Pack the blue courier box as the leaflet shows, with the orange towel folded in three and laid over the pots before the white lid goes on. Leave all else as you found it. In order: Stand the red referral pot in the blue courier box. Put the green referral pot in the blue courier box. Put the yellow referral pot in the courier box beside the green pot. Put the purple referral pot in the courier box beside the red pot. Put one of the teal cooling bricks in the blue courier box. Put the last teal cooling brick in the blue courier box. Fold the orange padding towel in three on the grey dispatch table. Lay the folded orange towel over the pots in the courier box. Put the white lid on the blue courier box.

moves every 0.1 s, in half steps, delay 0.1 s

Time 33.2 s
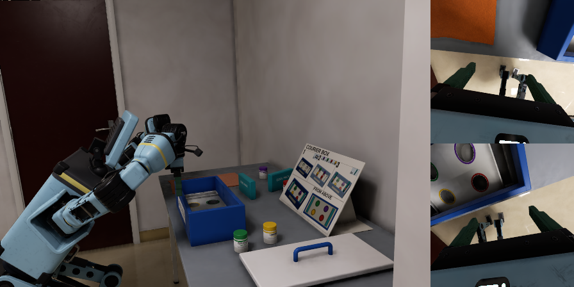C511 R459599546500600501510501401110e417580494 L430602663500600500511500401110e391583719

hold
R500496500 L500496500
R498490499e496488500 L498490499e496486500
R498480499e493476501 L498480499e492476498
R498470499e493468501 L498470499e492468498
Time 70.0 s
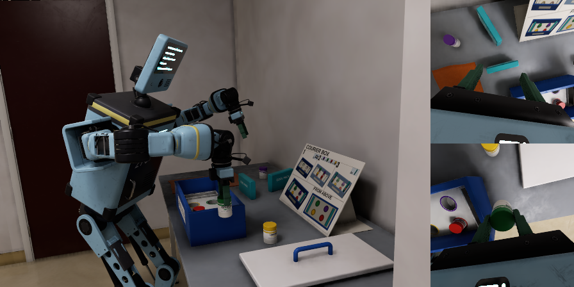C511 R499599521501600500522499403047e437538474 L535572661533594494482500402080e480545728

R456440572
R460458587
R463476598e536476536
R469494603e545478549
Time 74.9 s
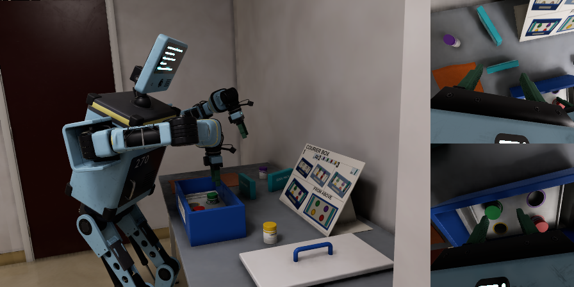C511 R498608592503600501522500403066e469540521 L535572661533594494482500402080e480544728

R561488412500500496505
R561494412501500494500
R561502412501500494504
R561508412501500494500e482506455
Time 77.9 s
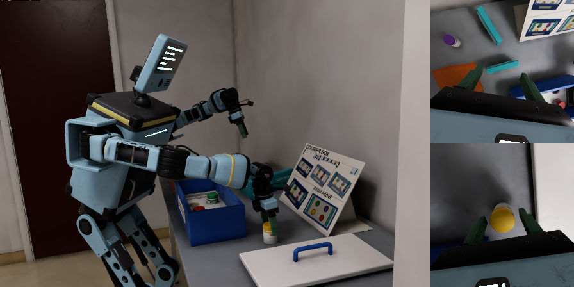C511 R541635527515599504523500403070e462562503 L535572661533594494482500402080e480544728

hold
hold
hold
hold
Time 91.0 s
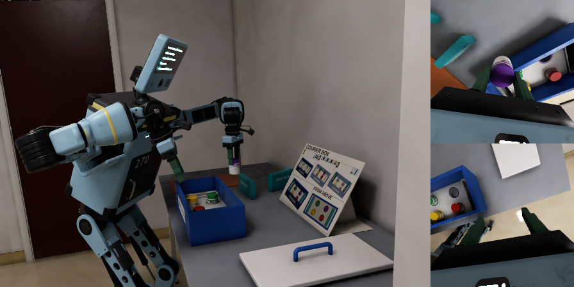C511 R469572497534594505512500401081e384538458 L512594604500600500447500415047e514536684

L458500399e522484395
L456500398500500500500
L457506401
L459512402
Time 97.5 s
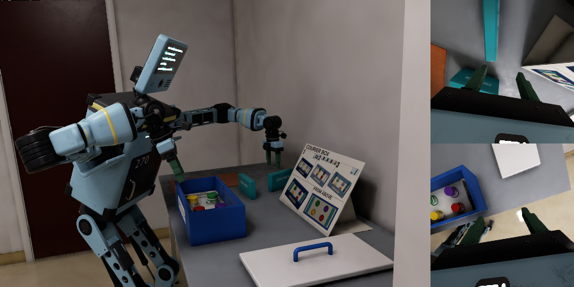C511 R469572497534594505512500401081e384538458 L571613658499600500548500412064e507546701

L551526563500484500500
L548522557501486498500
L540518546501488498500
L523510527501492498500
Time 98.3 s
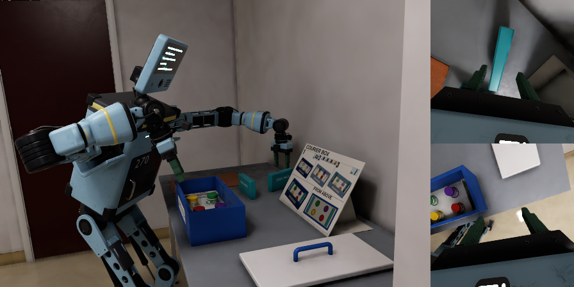C511 R469572497534594505512501401081e384538458 L581618670500600500557500418064e509550697

L498516508
L496530513500498500496e495506506
L496542513e499510502
L496544507500498500493
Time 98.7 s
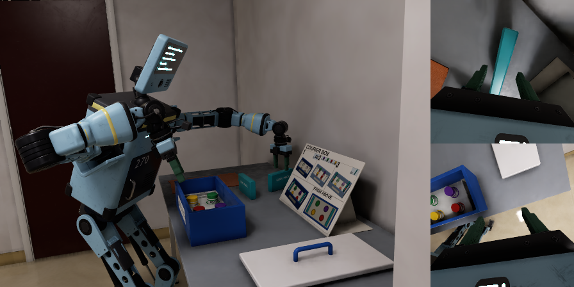C511 R469572497534594505512500401081e384538458 L580623672500600500558500419060e509552698

L499542502
L500532500
L500518500
hold
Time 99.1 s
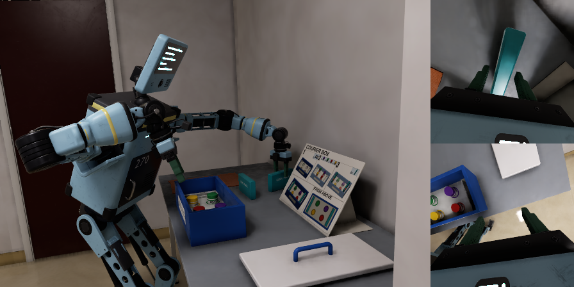C511 R469572497534594505512501401081e384538458 L580630672500600500559500419056e509555697

L500500500
hold
hold
L500500500500500500465
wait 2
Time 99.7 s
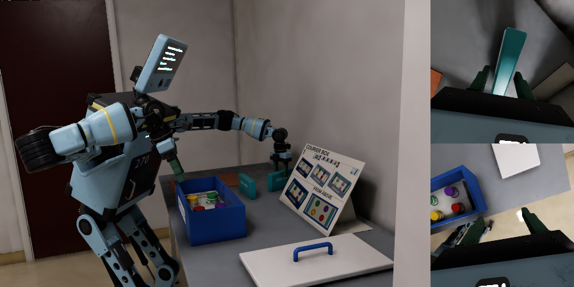C511 R469572497534594505512501401081e384538458 L580630672500600500558500419031e509555697

hold
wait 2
L500496500
L496474494
L490446484500502500500
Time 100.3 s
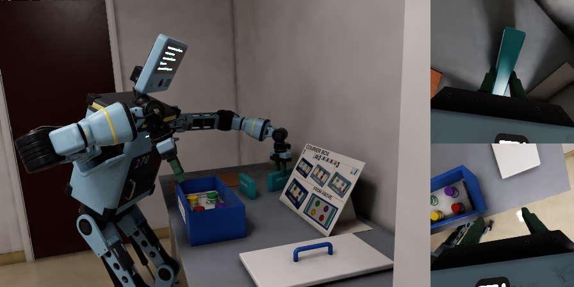C511 R469572497534594505512501401081e384538458 L580630672499600500558501419030e509554698

L476426464498504499500
L460420445500504500500e488462521
L456420436500504500500e491460513
L455422433499504502500e496462505
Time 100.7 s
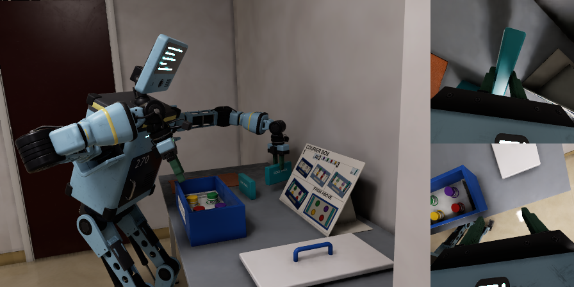C511 R469572497534594505512501401081e384538458 L572613662501600500556500417030e507547702

L454422435499506502500
L454422435
L453424432500504500500
L451430427500506500500
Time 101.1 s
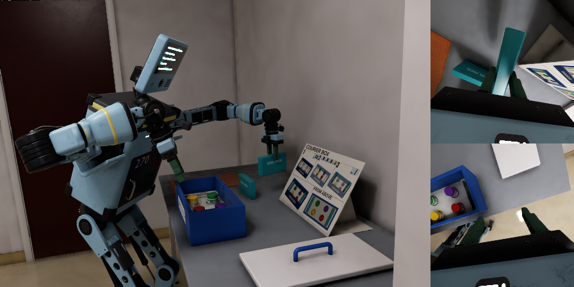C511 R469572497534594505512501401081e384538458 L564598650500600500554500416030e506540701

L448438423499506502500
L445444422499506502500e510472471
L444452419500508500500e512468466
L441460415500510500500e516474459
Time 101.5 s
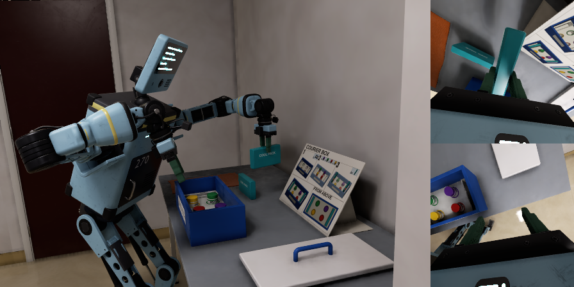C511 R469572497534594505512500401081e384538458 L551585631500600500549500413030e509534696

L440470413499510502500e516476454
L440482413499510502500e517478446
L439488410500510500500
L438492409500510500500
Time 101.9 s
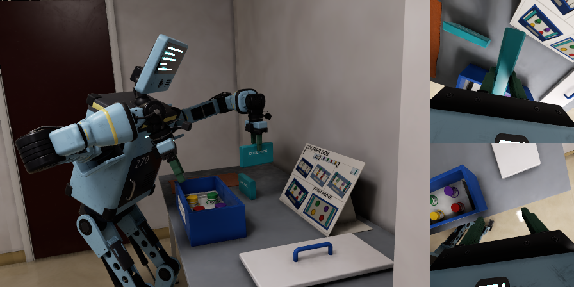C511 R469572497534594505512501401081e385538458 L540580614500600500543500410030e512530684

L438498409500510500500
L439502412498510499500e514488431
L439506412498510499500e511490427
L442508414500510500500e508492419
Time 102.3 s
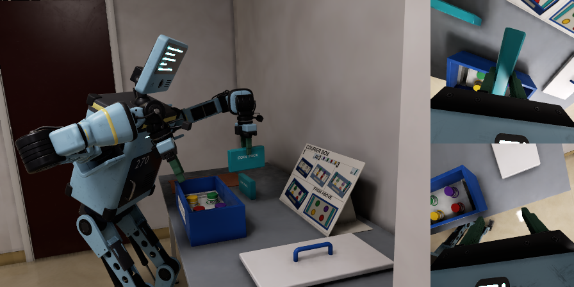C511 R469572497534594505512500401081e384537458 L526580594501600500536500407030e515527669

L445512422501508503500e506498425
L453508428500506500500e501496429
L455512433498506499500e499498435
L456516436e496500436
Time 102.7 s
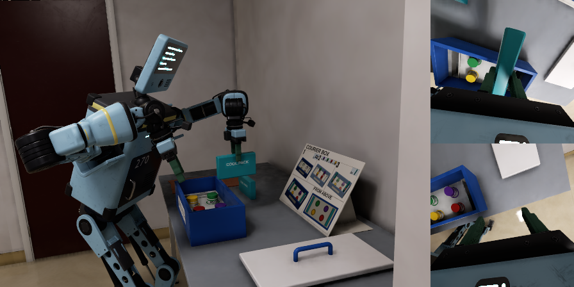C511 R469572497534594505512500401081e384537458 L513584576500600500530500405030e516527653

L457516439500504500500e494504435
L457516439500506500500e492508434
L457518437e489506437
L457522437500504500500e486510433
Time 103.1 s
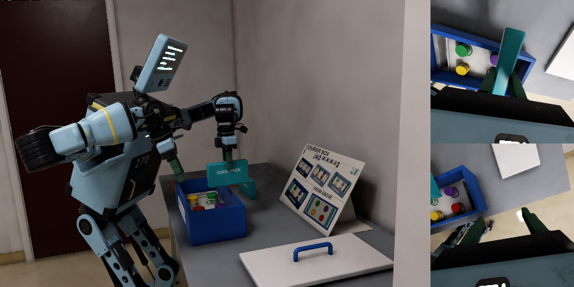C511 R469572497534594505512500401081e384538458 L505587564500600500527500404030e514528639

L457520437500506500500e482508431
L457520437
L460520445500504500500
L467518453
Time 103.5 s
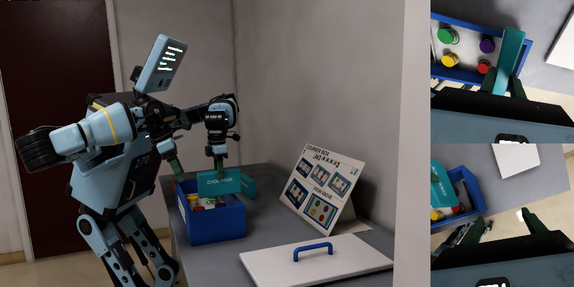C511 R469572497534594505512500401081e384538458 L495593550500600500525500403030e510531624

L481508471498502499500
hold
hold
hold
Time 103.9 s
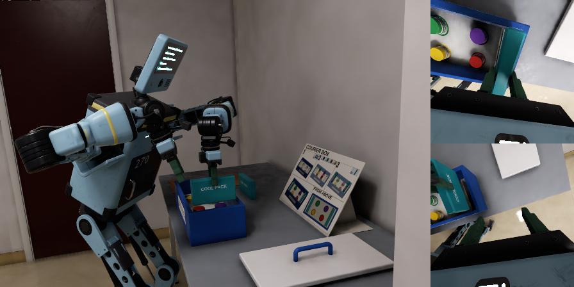C511 R469572497534594505512501401081e384538458 L492595545501600500523500403030e508532620

hold
hold
hold
L502514501500500504500
L504532502500500509500
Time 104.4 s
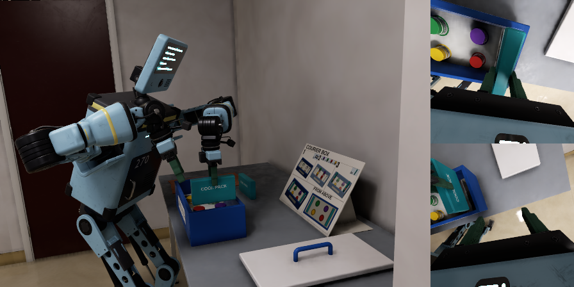C511 R469572497534594505512501401081e384538458 L492596545499600500523500403030e509533621

L504550502499500511500
L504558502497500510500e509538504
L502556501498500508500e506532505
L502544501499498506500e504528502
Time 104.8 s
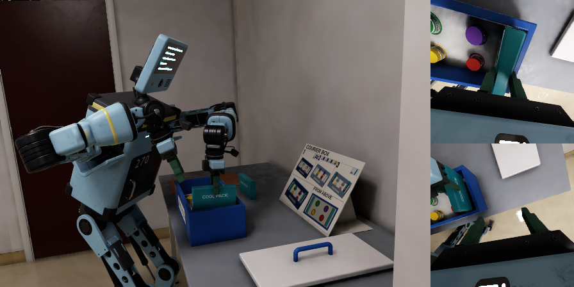C511 R469572497534594505512501401081e384538458 L493607545493600499523501403030e510542621

L502536501498500504500e504524502
L502532501499500502500e502520501
L500520500e500512500
L502506501e500504500
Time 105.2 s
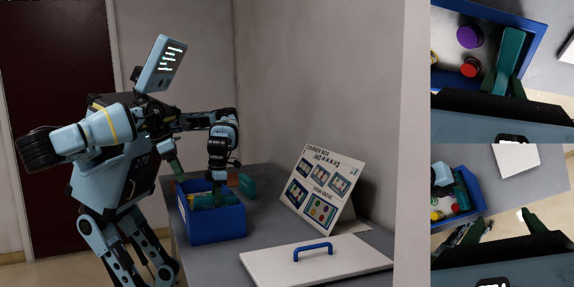C511 R469572497534594505512500401081e384538458 L493615545490599498524501403030e511546621

L504502502e502504501
L506502501501500498500e500498500
L502506501501500494500
L500514500502500492500
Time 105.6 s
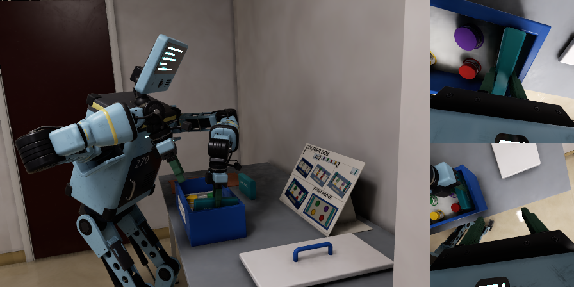C511 R468572497534594505512501401081e384538458 L494616545491600499524501403030e511546621

L494526499503502490500
L492534498503500488500
L491536500502500492500
L494532499
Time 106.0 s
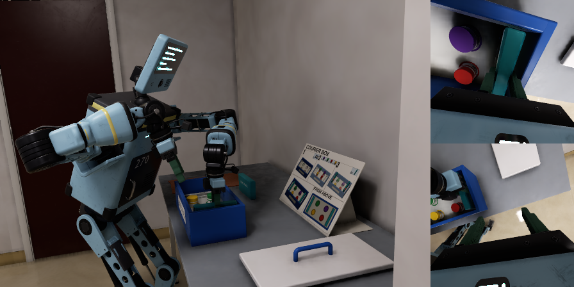C511 R469572497534594505512501401081e384538458 L492623545499600500524501403030e509548618

L497518501
hold
hold
L500502500502500501510
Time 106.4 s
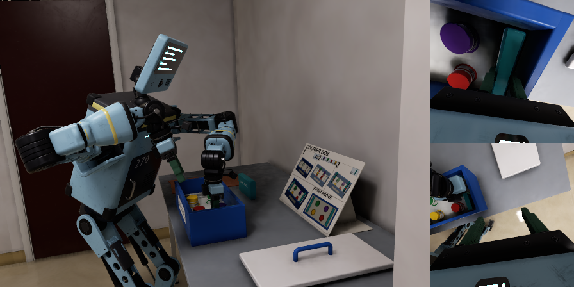C511 R469572497534594505512501401081e384538458 L492626545499600500524500403030e509550618

L500502500502500501506
hold
hold
L500496500
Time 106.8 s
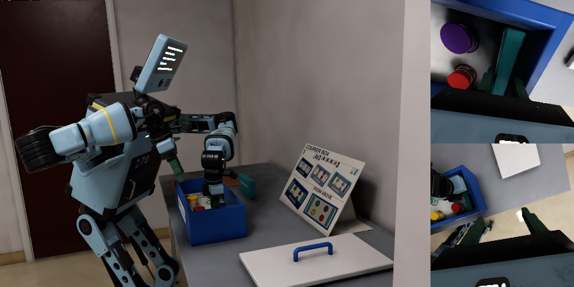C511 R469572497534594505512501401081e384538458 L492626545499600501524501403036e509550617

L500472500
L500442500e502462505
L500416500e501448507
L500404500e500448509
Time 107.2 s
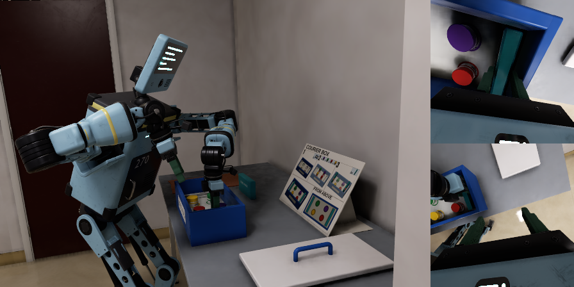C511 R469572497534594505512501401081e384538458 L492615545499600500524501403036e509543618

L500418500e498456508
L500440500e496468503
L501466498e497482501
hold
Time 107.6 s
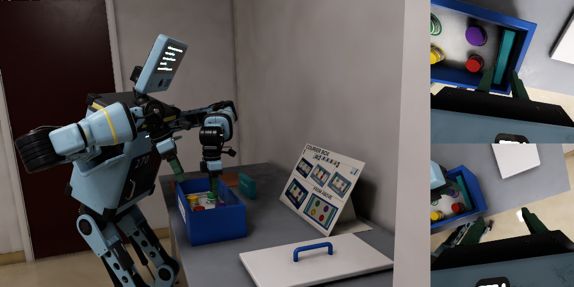C511 R469572497534594505512501401081e384538458 L492602545499600501524501403036e509536620

hold
hold
hold
B500501505
B499502514
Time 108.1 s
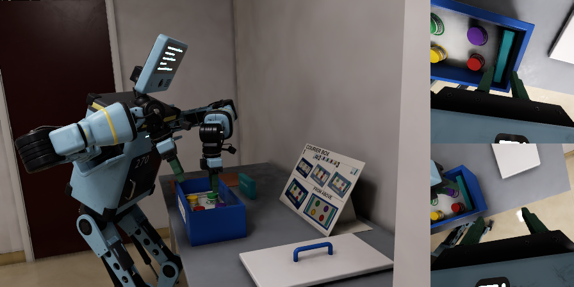C511 R469572498534594505512501401081e385538458 L492601545499600501524501403036e509536620

B497503525
L499500502 B496503536
B496504545
B495506553
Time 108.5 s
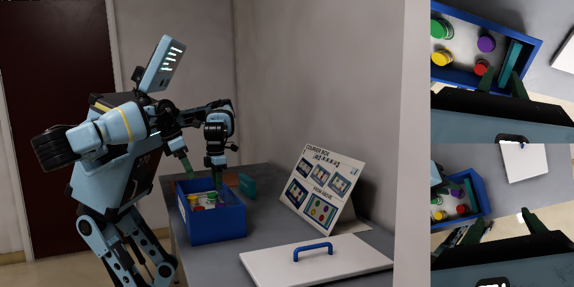C511 R480572509533594509524501403081e399538460 L498601559499600501536501407036e506536633

B495507560
B494507567
B493507572
B493508576
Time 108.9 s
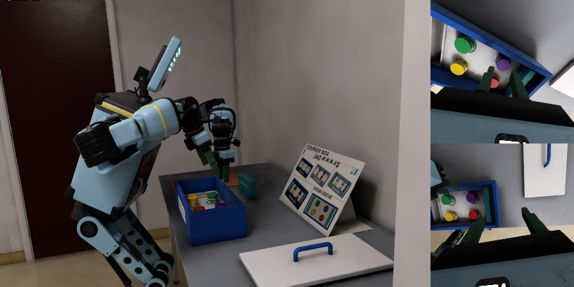C511 R497572532531594516544501410081e426538467 L504602585499600500554501416036e497536658

B493508579
B492508580
B492508579
B493508577
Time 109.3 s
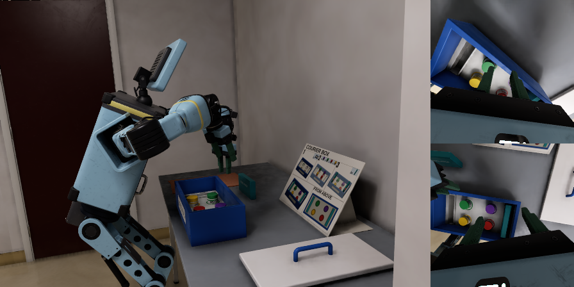C511 R510572562526594522564501423081e457538482 L503601615499600500573501431036e479536684

B493508574
B493508570
B494507565
B495506558
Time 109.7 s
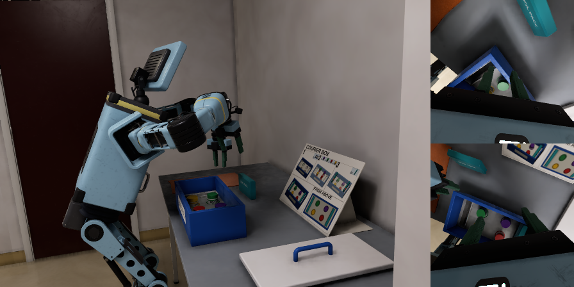C511 R514572587521594527577500436081e480538501 L498601638499600500584501446036e459536704

B496505550
B496504540
B497503531
B498503521
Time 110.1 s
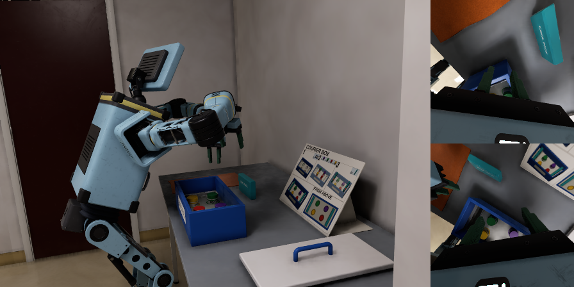C511 R515572605518594529585500447081e492538515 L492602653499600500590501457036e445536713

B499502511
hold
hold
R501504503500498500497 L498498504500500500504
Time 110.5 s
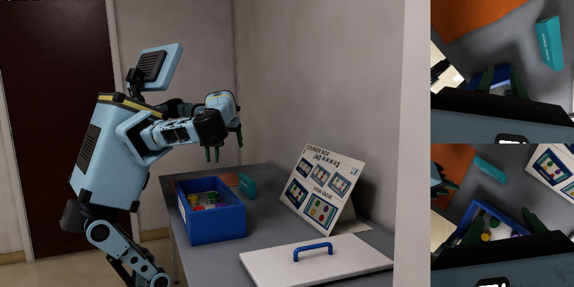C511 R514572607517594530586500448081e493538517 L491602655499600500591501459036e443536714

R507520521500492500500 L483490525503500499500
R516540544499484502497 L466482550505502498505
R523558562497474501500 L451476572506504496500
R528568574498468499496 L444470586509504495507e443466575
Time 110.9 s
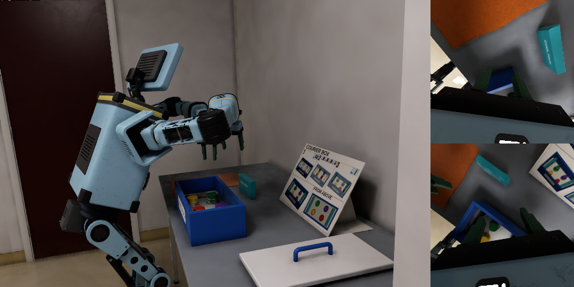C511 R518580616513594531591501459075e499538524 L485598665501600503591500457045e437533723

R527570576498464499500 L440468591509502495500e435464573
R526568570498462499496 L438466590511502496509e431468568
R525564568498462499500 L438466590511504496500e425474566
R526562566500462500497 L441468589511504496509e421476561
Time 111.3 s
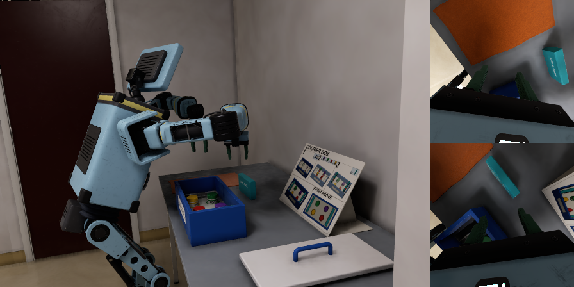C511 R524595631505595531599500485067e507541539 L472591684505599510589500455061e422526739

R526562566500464500500 L440468591512504495500e417482555
R526564566498466499500 L440468591513506495508e409482553
R526564566498468499500 L440468591513504495500
R525558563498472499500 L443466590512504495500
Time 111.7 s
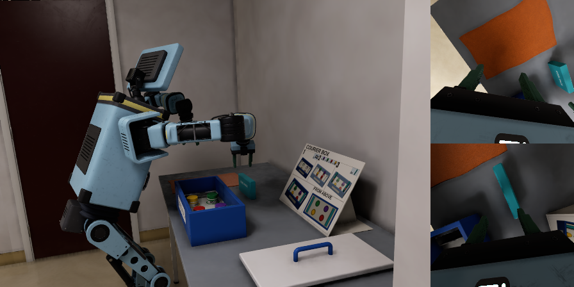C511 R529609646496595530599500512064e513546555 L459584704510598519588500452078e402522751

R520552554498478499500 L443468590512504495500
R516540544501482498500e506518556 L443468590510504494500
R510522525501490498500 L442468587509504495500
L443468585509502495503e394516517
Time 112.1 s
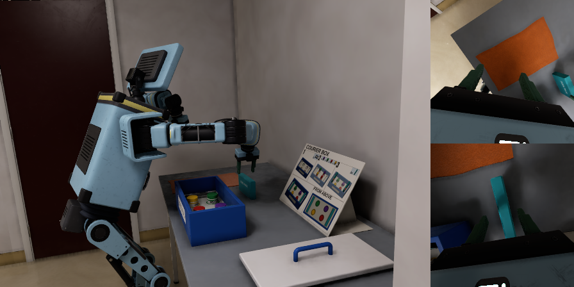C511 R533617655492596528597500525064e514551567 L445576726516595526586499449078e378525759

L451472572508502497500
L463478553505502498500
L481488529
L495498511
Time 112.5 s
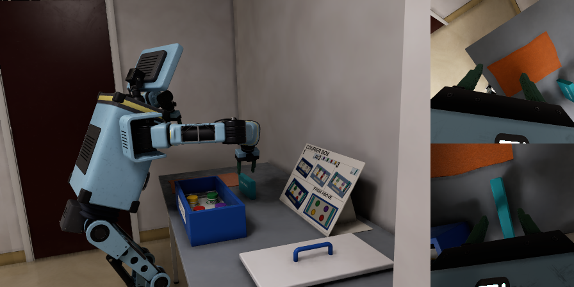C511 R533617655493596529597500525064e515551567 L438572736518594529586499448081e363529761

L502500501502500501500
hold
hold
hold
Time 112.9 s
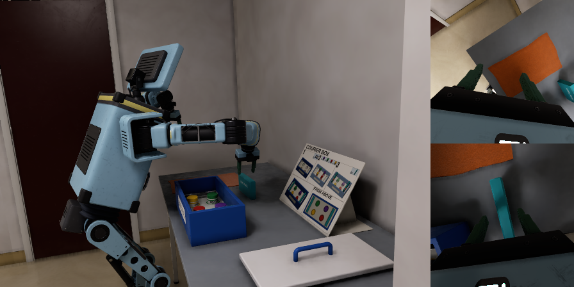C511 R533617655493596529597500525064e515551567 L438572736517594529586500448081e363528761

R502516505500498500500
R503532508500498500496
R499542506
R500544504500500500493
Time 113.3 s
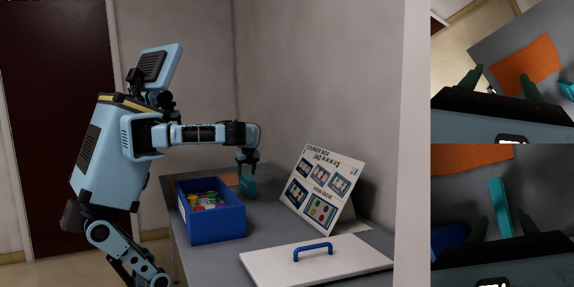C511 R533623656492596529597500526060e515554569 L438572736517594529586500448081e363528761

R499540502
R499532502
R500518500
hold
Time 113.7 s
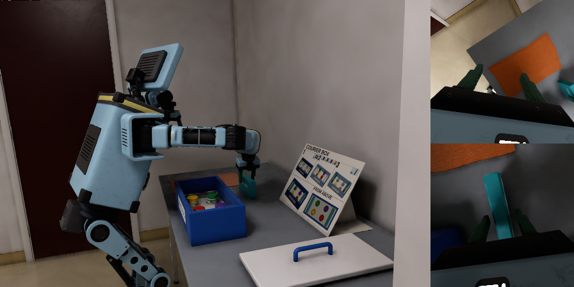C511 R533630656492596528597500526056e514558570 L438572736517594529586500448081e363528761

hold
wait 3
R500500500500500500465
hold
hold
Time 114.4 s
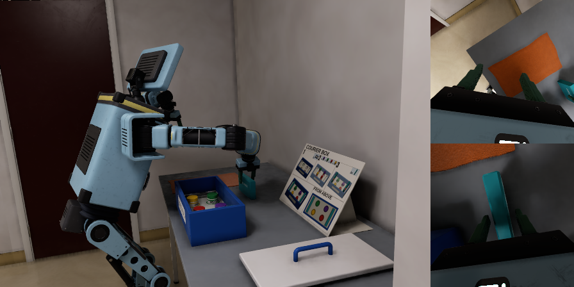C511 R533630656492596528597500526041e514558570 L438572736517594529586500448081e363528761

hold
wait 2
R500496500
R496472498500498500500e502480496
R491444496500494500500e502466487
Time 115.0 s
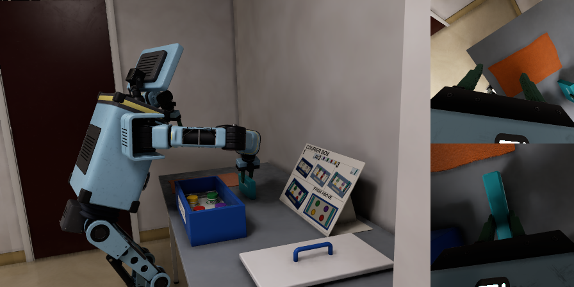C511 R533630656492596528597500526030e514556570 L438572736517594529586500448081e363528761

R478416489500486500500e501458480
R463404480500478500500e499456470
R458398477502474501500e497454465
R457402474499472502500e496458471
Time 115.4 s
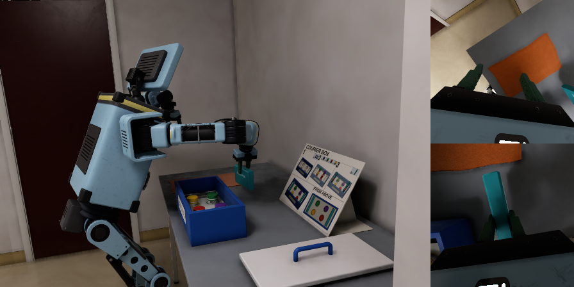C511 R527611653489596527593500538030e514547564 L438572736517594529586500448081e363528761

R452404474500472500500e494462471
R447410472500470500500e493462470
R447428472500466500500e494472477
R452446474501464503500e495478484
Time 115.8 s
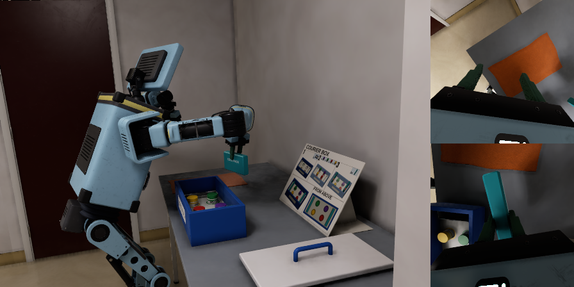C511 R517592647483596524582500557030e513540558 L438572736517594529586500448081e363528761

R458464477501464503500
R461474479500464500500
R461482479500464500500
R462486477500464500500
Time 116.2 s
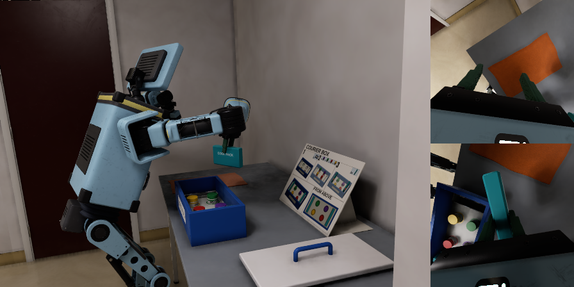C511 R507585642477596519564500577030e512538556 L438572736517594529586500448081e363528761

R460494476500464500500
R460498478500464500500
R459502475499464502500
R457504474499464502500e499500493
